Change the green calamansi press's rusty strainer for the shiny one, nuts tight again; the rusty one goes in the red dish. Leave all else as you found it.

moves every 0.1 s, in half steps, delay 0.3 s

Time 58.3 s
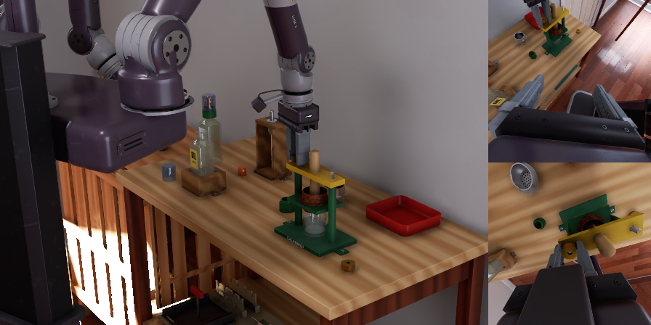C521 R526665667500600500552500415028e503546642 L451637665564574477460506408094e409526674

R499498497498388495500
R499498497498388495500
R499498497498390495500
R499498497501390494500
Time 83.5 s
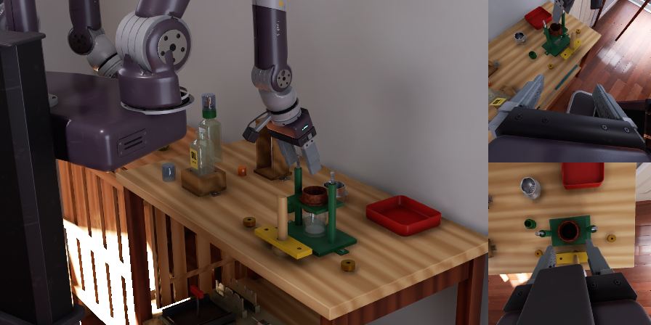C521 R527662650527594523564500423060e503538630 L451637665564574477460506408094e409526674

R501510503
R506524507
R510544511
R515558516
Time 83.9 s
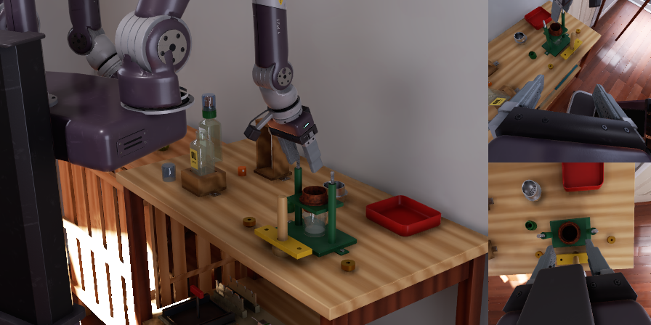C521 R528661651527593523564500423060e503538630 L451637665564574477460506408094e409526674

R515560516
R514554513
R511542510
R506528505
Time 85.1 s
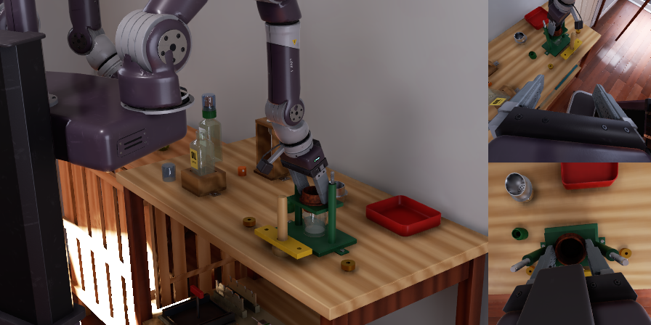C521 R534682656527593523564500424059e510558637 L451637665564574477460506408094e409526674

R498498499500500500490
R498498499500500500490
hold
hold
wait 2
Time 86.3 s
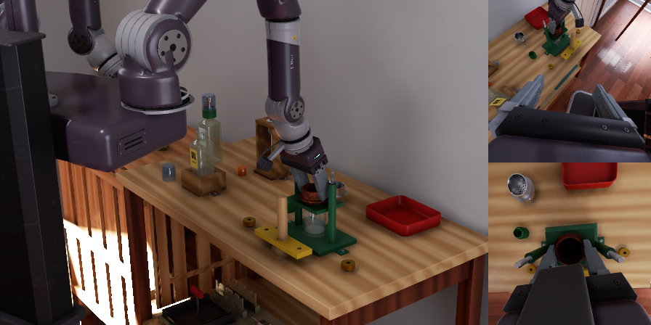C521 R534679656527594523565500424053e510557637 L451637665564574477460506408094e409526674

R532466512500504500500
R562482522500506500500
R584492528500508500500
R593496532501508498500
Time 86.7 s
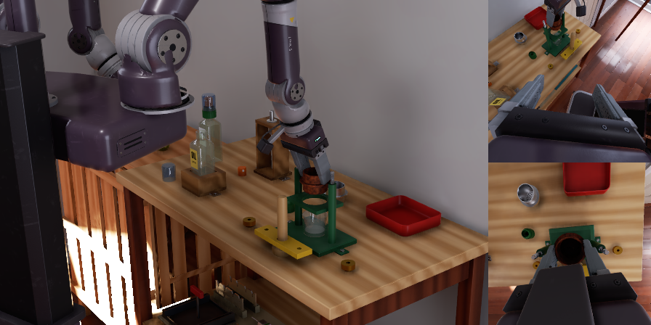C521 R535670656527594523564500423053e507548635 L451637665564573477460506408094e409526674

R595500533501508498500
R595502533503508499500
R591508531503508499500
R591516531501506498500
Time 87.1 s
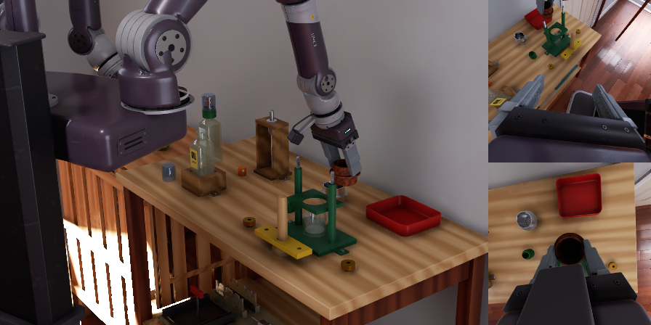C521 R554669663528594521560500420053e512550634 L451637665564574477460506408094e409526674

R587522531501504498500
R580524528501504498500
R559520521501504498500
R536514512
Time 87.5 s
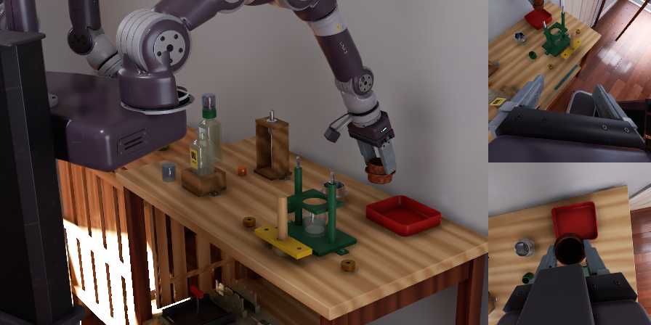C521 R575672670529594519556500417053e520561635 L451637665564574477460506408094e409526674

R515506507
hold
hold
hold
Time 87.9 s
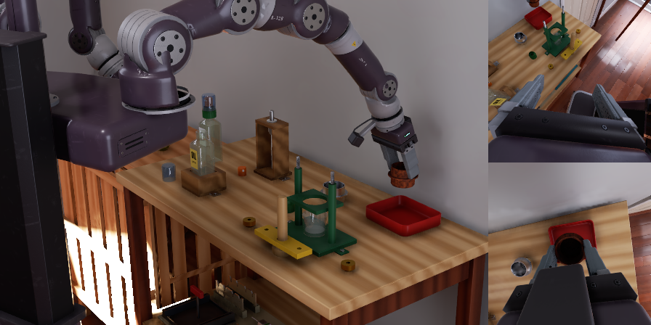C521 R587677674529594519554500416053e524575636 L451637665564574477460506408094e409526674

R498498499
hold
R497504497
R494516495
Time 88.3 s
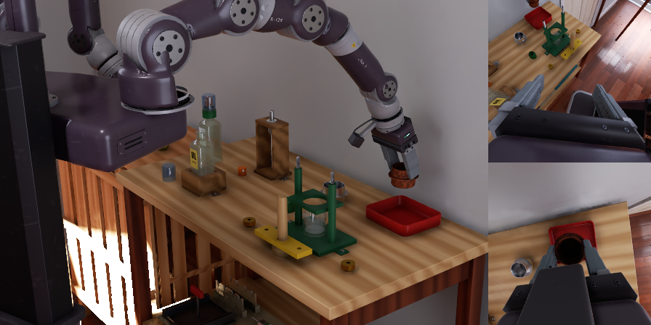C521 R586677674530594519554500416053e524576636 L451637664564574477460506408094e409526674

R491534491
R489552486501502498500
R491564487
R493568492
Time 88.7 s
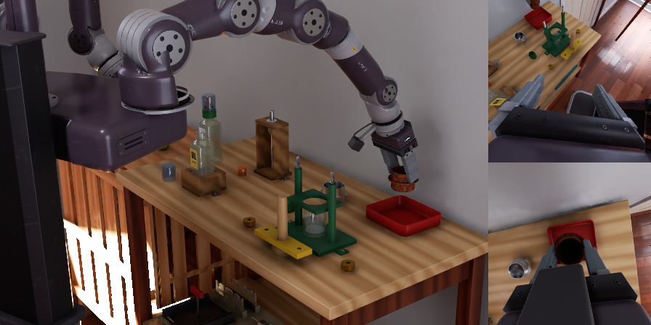C521 R586680673530594519554500416053e525578636 L451637665564574477460506408094e409526674

R495558497
R495540497
R496522498
R496510498
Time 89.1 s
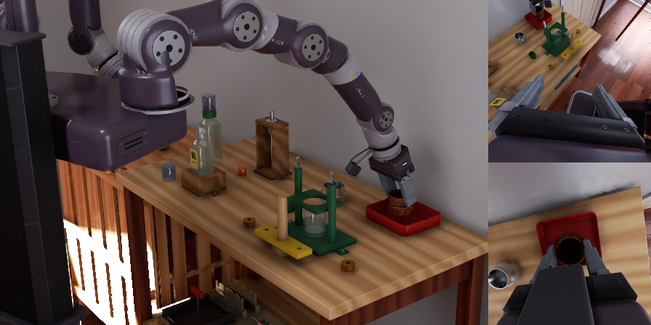C521 R585694671530594519553500415053e524590635 L451637665564574477460506408094e409526674

R498504499500500500513
hold
hold
hold
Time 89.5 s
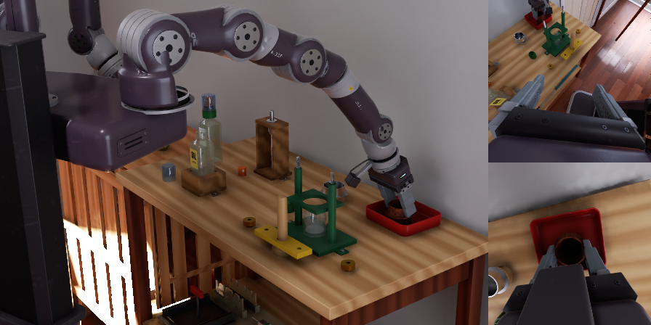C521 R585699671531593519553500415053e523597634 L451637664564574477460506408094e409526674

hold
hold
R492490498
R489476495502500501506
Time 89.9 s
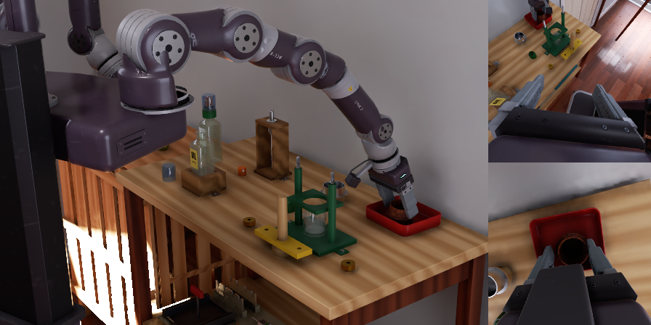C521 R585699671531593519553499415066e523598634 L451637665564574477460506408094e409526674

R489448495
R490426493500500500500
R490408498
R488400503500498500500
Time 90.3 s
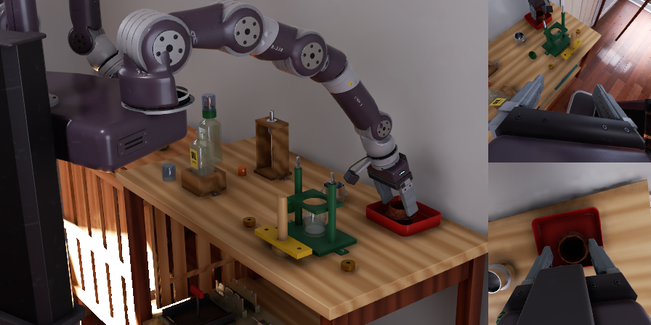C521 R584696670530593519553500415072e524594634 L451637665564574477460506408094e409526674

R468408521501494498500
R447426537501488498500
R429450553500484500500
R419472562500480500500
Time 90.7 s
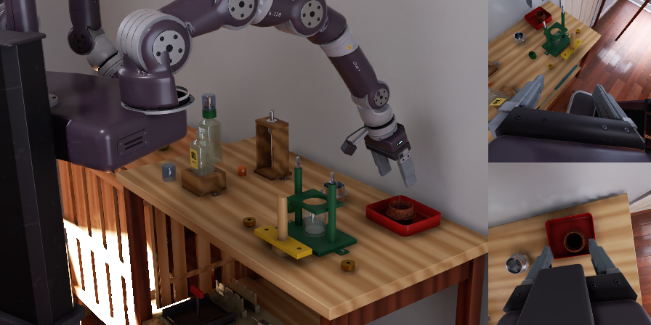C521 R582677671531593520554500416072e524574635 L451637664564574477460506408094e409526674

R415488564500480500500
R413498563500478500500
R414510562501478498500
R420524560503480499500
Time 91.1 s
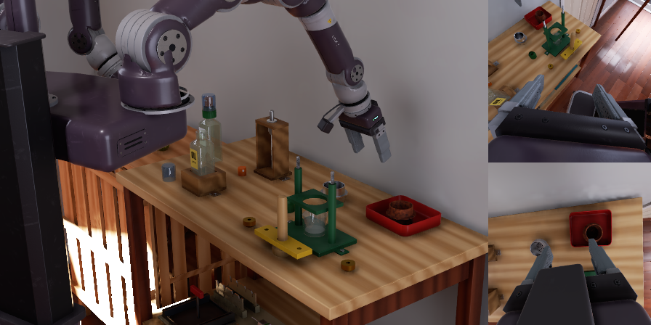C521 R569668681530592524563500422072e516561640 L451637665564574477460506408094e409526674

R430546551502484501500
R448560540503488499500
R470552521503492499500
R486538507
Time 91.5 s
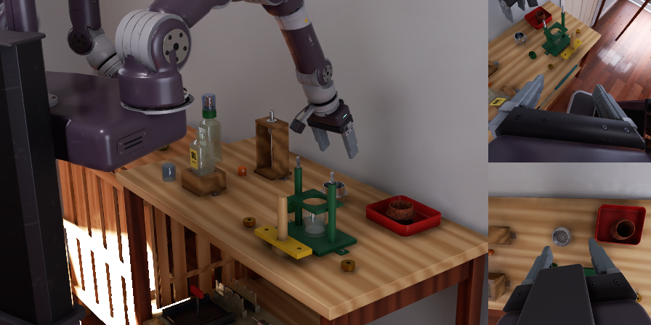C521 R550672696526592529575500434072e508561648 L451637665564574477460506408094e409526674

R493518501
hold
R498498499
hold
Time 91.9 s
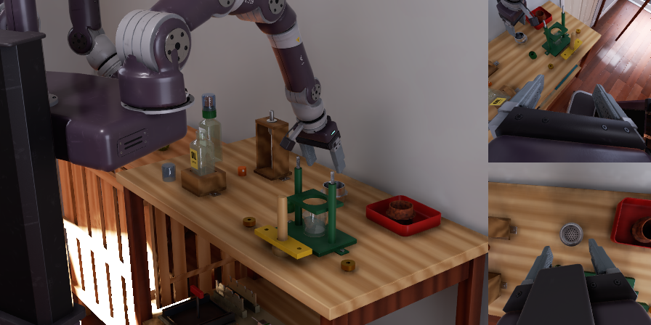C521 R545683700525592531578500437072e505571652 L451637665564574477460506408094e409526674

hold
hold
hold
R504510502
R510528507
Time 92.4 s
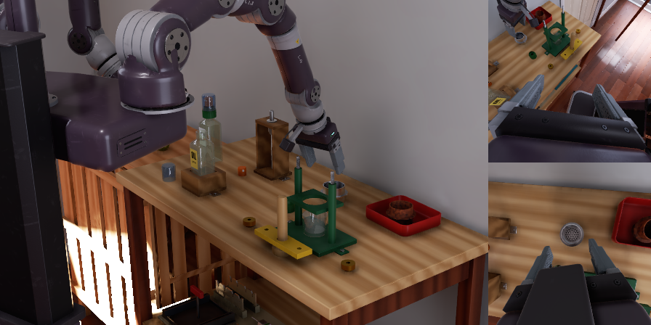C521 R545683700525592531578500437072e505572652 L451637665564574477460506408094e409526674

R517550515
R522562519500502500500
R517556516
R510540511
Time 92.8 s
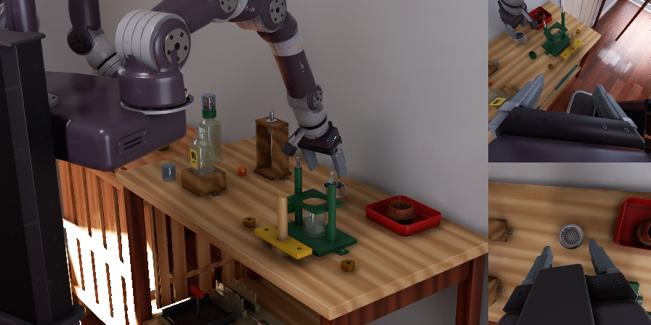C521 R546686701525592531578500437072e506575652 L450637665564574477460506408094e409526674

R506522507
R503512503
hold
hold
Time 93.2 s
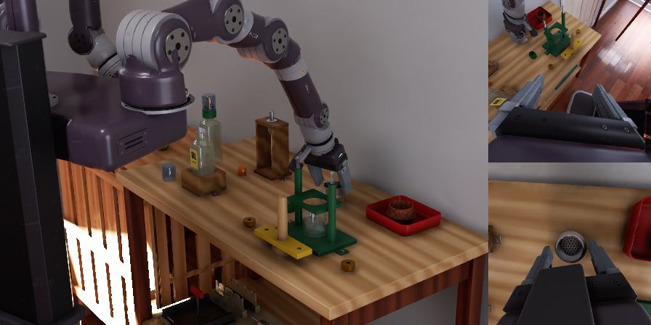C521 R550698705525592530577500437072e507591653 L451637665564574477460506408094e409526674

hold
R498498499500500500460
R498498499500500500460
R498498499501500498460
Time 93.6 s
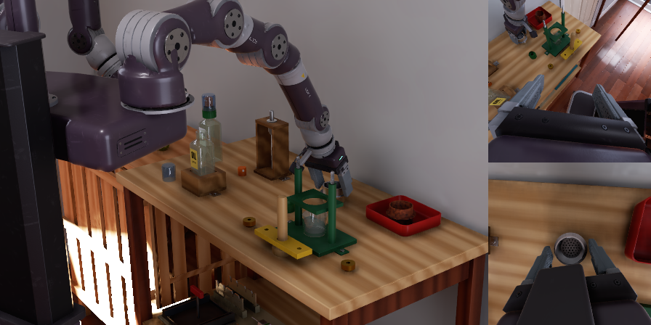C521 R551700705525592531577500437072e506594652 L451637665564574477460506408094e409526674

R498498499501500498490
R498498499500500500490
R498498499500500500490
hold
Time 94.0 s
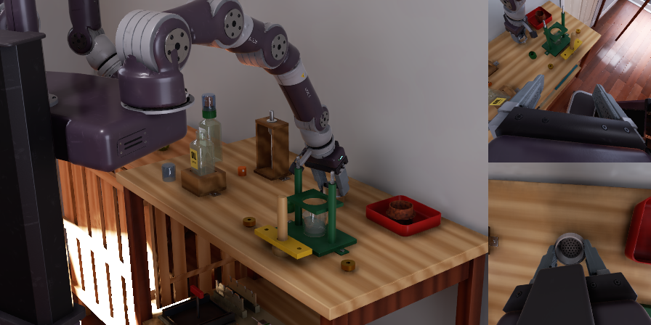C521 R551700705526592531577500437053e506594652 L451637665564574477460506408094e409526674

hold
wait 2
R499488497
R499474497
R498448499
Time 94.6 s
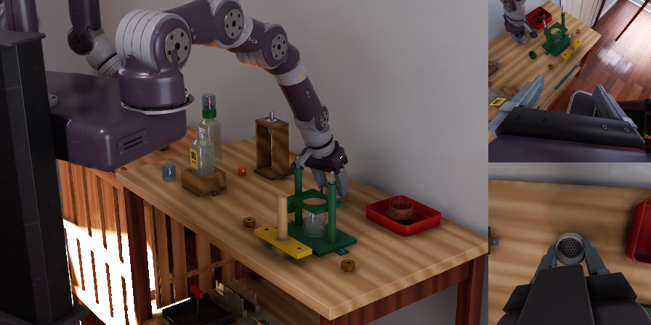C521 R551700705526592531577500437053e506594653 L451637665564574477460506408094e409526674

R498422499
R496402498
R497396497
R496396494
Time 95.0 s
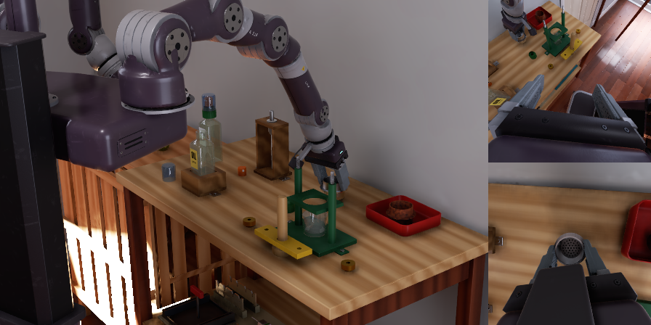C521 R551694705526591531577500437053e507588653 L451637665564574477460506408094e409526674

R494396489
R491402472499502502500
R484410453499504502500
R477430430499506502500
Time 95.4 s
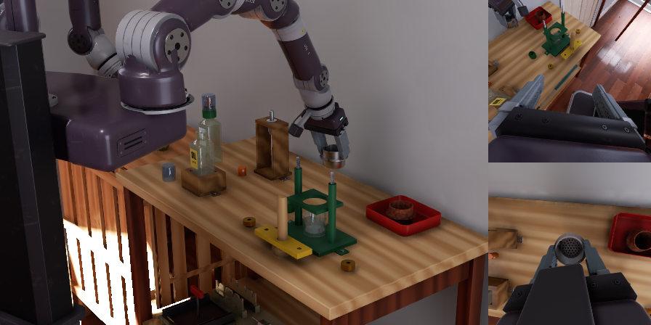C521 R551673705526591531577500437053e506567652 L451637665564573477460506408094e409526674

R472454412497506501500
R469476404498508499500
R469490400500510500500
R470500398499512502500
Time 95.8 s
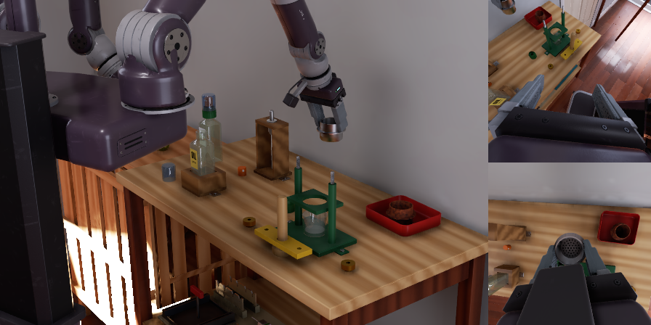C521 R548656698526591531576500435053e503547645 L451637665564573477460506408094e409526674

R470504398497512501500
R471510401497512501500
R474516409498512499500
R481520436500510500500
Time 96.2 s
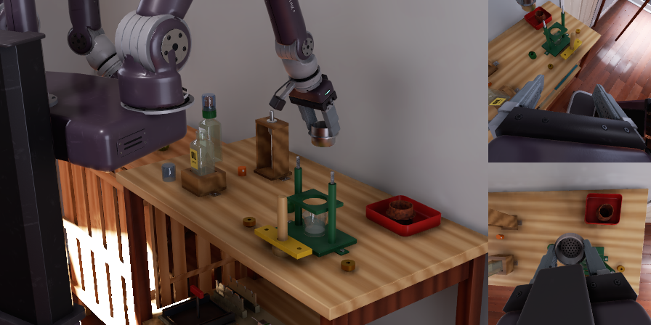C521 R541651678528591529572500430053e500537636 L451637665564573477460506408094e409526674

R488522464500508500500
R494514484
R498504495
hold
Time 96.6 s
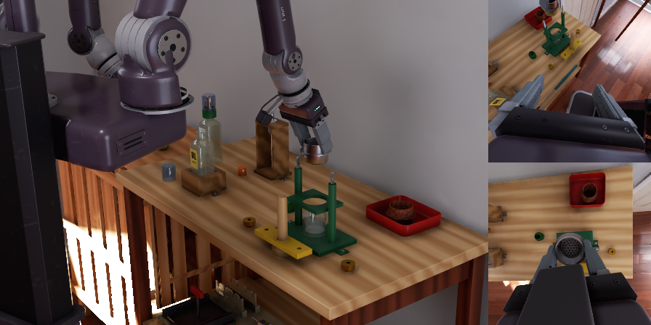C521 R535654658530592527566500425053e501535629 L451637665564573477460506408094e409526674

hold
R496508498
R496524498
R496546498
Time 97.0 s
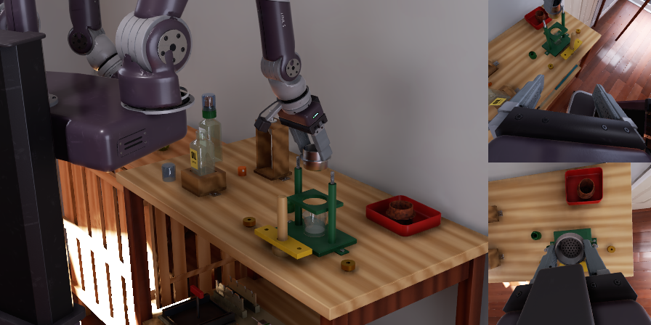C521 R535657656531592526564500423053e502536629 L451637665564574477460506408094e409526674

R496562498
R496566498
R498562499
R496550498
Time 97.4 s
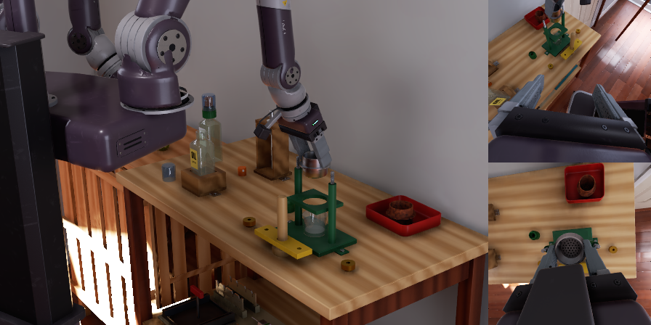C521 R534662656531592526564500423053e504541631 L451637665564574477460506408094e409526674

R496534498
R496524498
R496520498
R498516499
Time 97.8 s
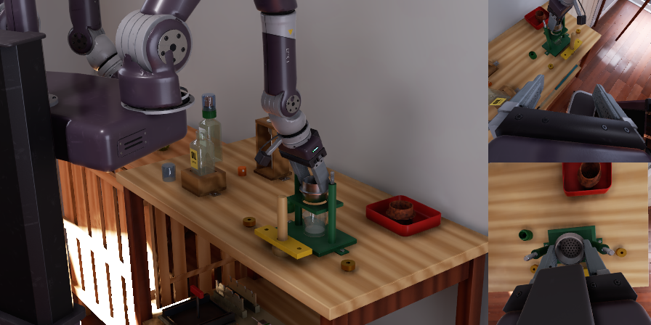C521 R534676656531592526564500423053e508554635 L451637665564574477460506408094e409526674

R498510499498500499510
R499502497498500499507
hold
hold
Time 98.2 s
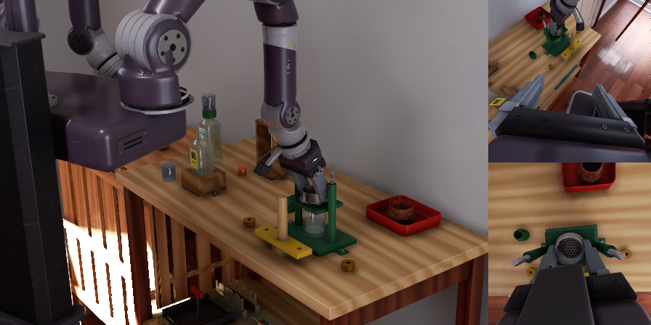C521 R534681656531592526564500423053e509559636 L451637665564574477460506408094e409526674

hold
hold
R495490496
R491476491
R485458489
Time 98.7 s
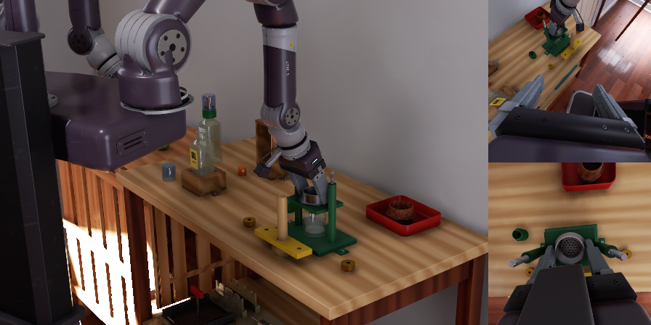C521 R534682656531592525564500423060e509559636 L451637665564574477460506408094e409526674

R479444484
R478438481
R474440479499500502482
R464460468497500505500
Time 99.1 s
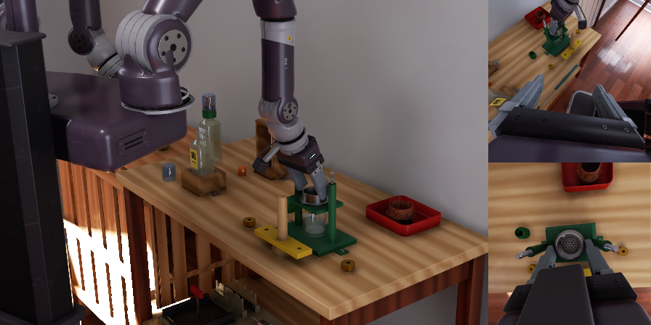C521 R533678654531592525564500423060e507554635 L451637665564574477460506408094e409526674

R452484456495500506500
R439508445491500509500
R435524441490500511500
R447524453491500509500
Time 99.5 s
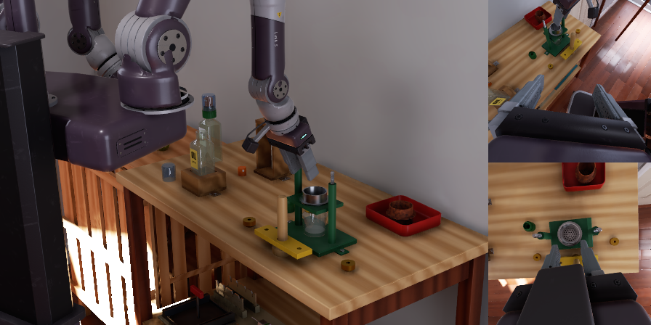C521 R526665649530592525564500423042e503543631 L451637665564573477460506408094e409526674

R468514470495500506500
R483506485
hold
hold
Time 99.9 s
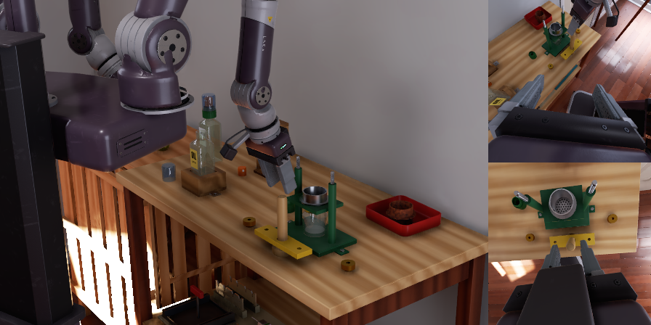C521 R514669638523595519564500423042e502544630 L451637665564574477460506408094e409526674

hold
hold
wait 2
R500498500
hold
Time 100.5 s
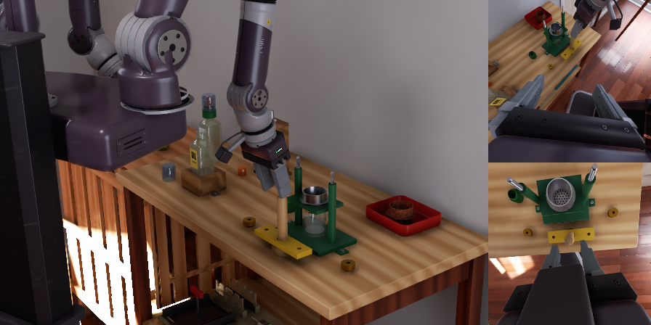C521 R512670637522596518564500423042e502545630 L451637665564574477460506408094e409526674

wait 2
R500510500
R503524503
R506538507
R508546510
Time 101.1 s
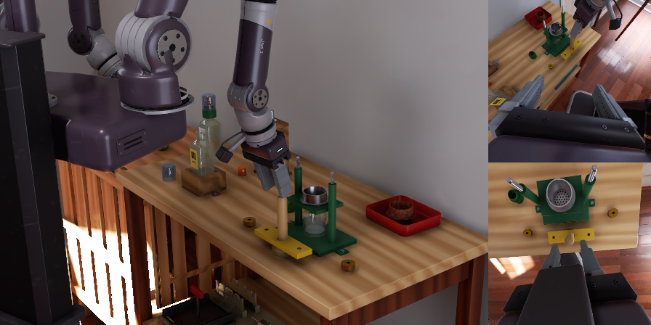C521 R512670637522596518564500423042e502545630 L451637665564574477460506408094e409526674

R507538508500498500500
R505526504
R502516501500500500500
R500510500
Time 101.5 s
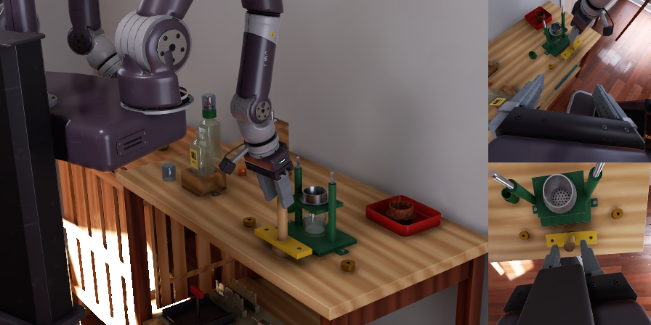C521 R514678638522596518564500423042e505553632 L451637665564574477460506408094e409526674

hold
hold
R500498500500500500460
R498498499500500500460
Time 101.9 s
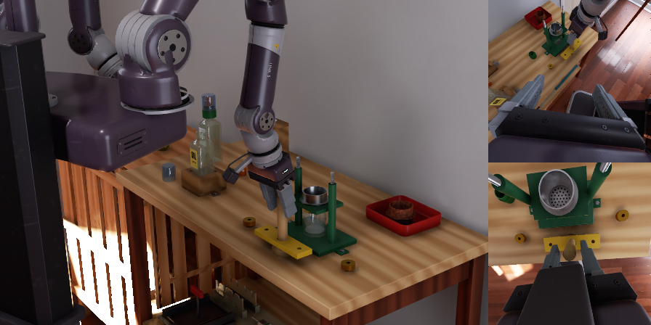C521 R515682639521596518565500424042e506557633 L451637665564574477460506408094e409526674

R498498499500500500460
hold
R498498499
hold
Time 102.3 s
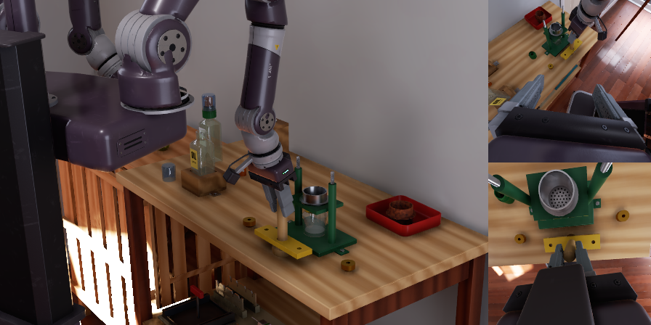C521 R515682639521596518564500424025e506557633 L451637665564574477460506408094e409526674

hold
R498490499
R498480499
R501456503
R505434504
R509420509
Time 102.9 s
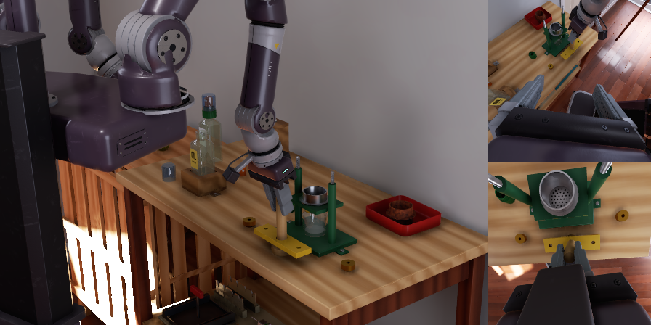C521 R515681639521596518564500424021e506557633 L451637665564574477460506408094e409526674

R511414510
R512412512
R514414513
R519414520
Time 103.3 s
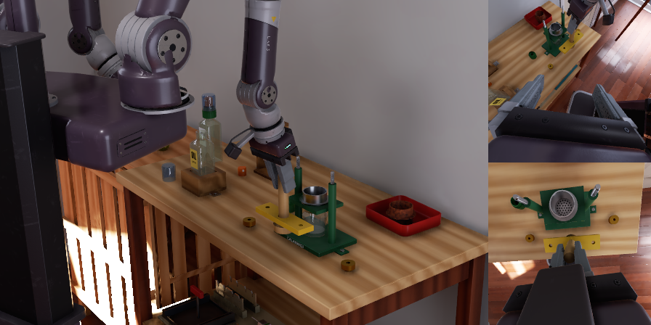C521 R517667641521596518564500424021e503544630 L451637665564574477460506408094e409526674

R526418525
R532424530
R538430533e477466478
R541438539
